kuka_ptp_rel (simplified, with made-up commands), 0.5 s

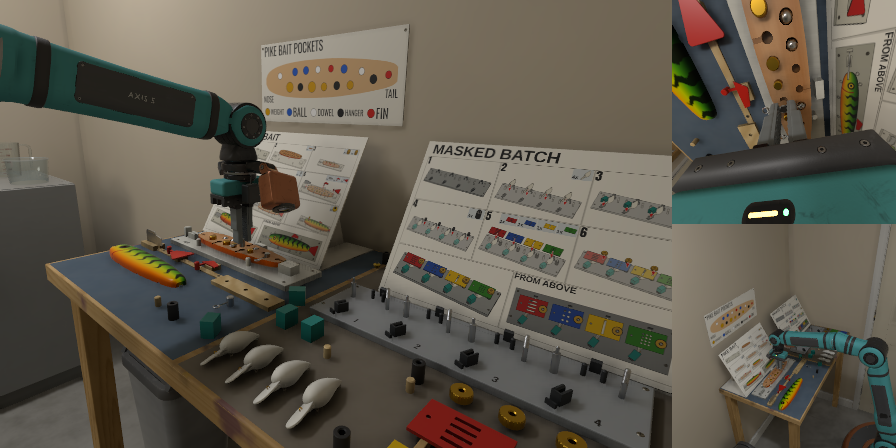R joints 49 12 90 0 78 88, 534 -537 61, 0 0 -100, 69 -73 0, 10. Base. Camera -267 -637 300, 96 -11 -26, -11 -99 3

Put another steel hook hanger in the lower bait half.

PTP_REL {A1 -0.03, A2 0.15, A3 0.06, A4 0.01, A5 -0.08, A6 0.57}
GRIP(0.5)
